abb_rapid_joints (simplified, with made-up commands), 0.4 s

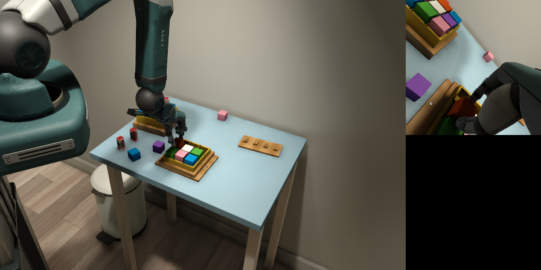R joints -27 63 126 -47 -10, 428 197 76, 7 -8 -99, 82 57 1, 15, tips 16 25 125, 15 67 126, 6 43 69. Torso joints 816. Base. Camera 103 -634 743, 36 72 -59, 90 -44 2
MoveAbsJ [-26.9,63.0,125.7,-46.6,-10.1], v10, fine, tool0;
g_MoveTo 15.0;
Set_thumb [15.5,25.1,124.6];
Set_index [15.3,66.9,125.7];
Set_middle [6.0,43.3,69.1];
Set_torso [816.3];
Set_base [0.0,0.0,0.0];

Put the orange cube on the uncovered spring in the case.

MoveAbsJ [-26.7,65.1,124.2,-47.2,-10.3], v30, fine, tool0;
g_MoveTo 0.2;
Set_thumb [15.7,27.9,124.1];
Set_index [15.6,63.4,125.1];
Set_middle [6.0,43.4,70.0];
